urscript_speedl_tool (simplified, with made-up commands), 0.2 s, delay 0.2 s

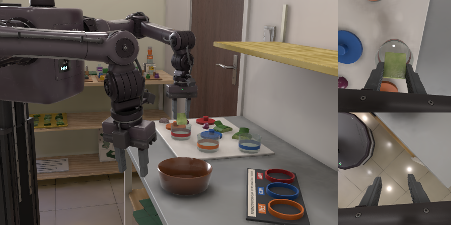R -75 355 842, 7 98 17, 91 1 -42, 46. L 54 389 1450, 0 100 0, -96 0 -26, 37. Base. Camera 490, 1 25 97, 100 -2 0

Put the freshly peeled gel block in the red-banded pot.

right: speedl(in_tool([0.000, 0.000, 0.000, 0.00, 0.00, 0.00]), a=5)
right: rq_move(148)
left: speedl(in_tool([-0.001, -0.002, 0.093, 0.00, 0.00, 0.00]), a=5)
left: rq_move(180)
set_base([0.000, 0.000, 0.00])
